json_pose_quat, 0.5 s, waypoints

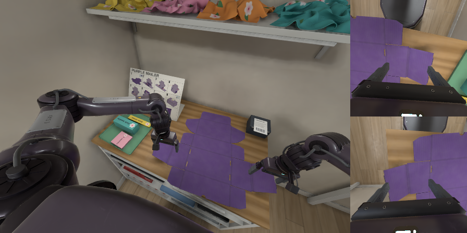R 472 -241 116, -1 9 -100, -13 99 9, 107. L 413 220 115, 1 -9 -100, -13 99 -9, 105. Base. Camera 128 34 725, 61 29 -74, 43 -90 0
{"right": {"position": [0.472, -0.241, 0.116], "rotation": [0.003, 0.064, -0.997, -0.046], "gripper": 0.107}, "left": {"position": [0.413, 0.220, 0.115], "rotation": [0.002, -0.064, 0.997, -0.045], "gripper": 0.105}, "base": [0.000, 0.000, 0.000]}

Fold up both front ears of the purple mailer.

{"right": {"position": [0.399, -0.194, 0.076], "rotation": [0.004, 0.064, -0.998, -0.029], "gripper": 0.090}, "left": {"position": [0.354, 0.155, 0.076], "rotation": [0.002, -0.064, 0.998, -0.028], "gripper": 0.090}}
